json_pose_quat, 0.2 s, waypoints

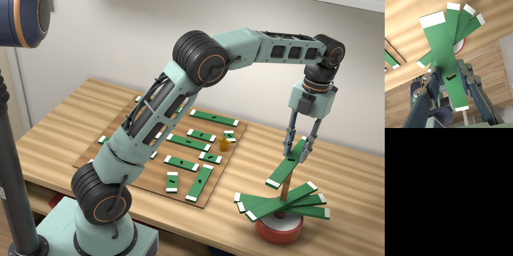R 428 -346 286, -21 4 -98, -20 -98 0, 33. Base. Camera -583 -447 1105, 73 29 -61, 39 -92 4
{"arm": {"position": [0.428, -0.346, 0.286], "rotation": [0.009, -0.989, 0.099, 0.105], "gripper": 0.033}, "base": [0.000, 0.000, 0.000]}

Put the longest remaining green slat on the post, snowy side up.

{"arm": {"position": [0.428, -0.346, 0.280], "gripper": 0.023}}
